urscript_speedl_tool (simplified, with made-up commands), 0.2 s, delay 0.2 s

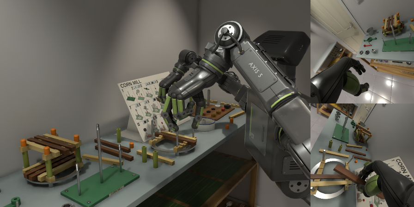R 57 360 1356, 1 100 1, -93 2 -38, 14, tips 15 32 124, 24 60 125, 6 61 125, -10 42 56, -22 42 51. L 66 239 692, 1 100 0, 99 -1 12, 33, tips 15 -23 125, 24 -71 125, 6 -71 125, -10 -40 66, -22 -39 59. Base. Camera 545, -1 26 97, 100 2 0

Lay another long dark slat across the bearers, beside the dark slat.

right: speedl(in_tool([-0.012, -0.015, 0.003, -0.02, 0.01, 0.00]), a=5)
right: rq_move(255)
right: set_thumb([0.000, 0.000, 0.000])
right: set_index([0.000, 0.000, 0.000])
right: set_middle([0.000, 0.000, 0.000])
right: set_ring([0.000, 0.000, 0.000])
right: set_little([0.000, 0.000, 0.000])
left: speedl(in_tool([0.017, 0.013, -0.009, 0.01, -0.01, 0.00]), a=5)
left: rq_move(167)
left: set_thumb([0.000, 0.000, 0.000])
left: set_index([0.000, 0.000, 0.000])
left: set_middle([0.000, 0.000, 0.000])
left: set_ring([0.000, 0.000, 0.000])
left: set_little([0.000, 0.000, 0.000])
set_base([-0.006, -0.004, -0.01])
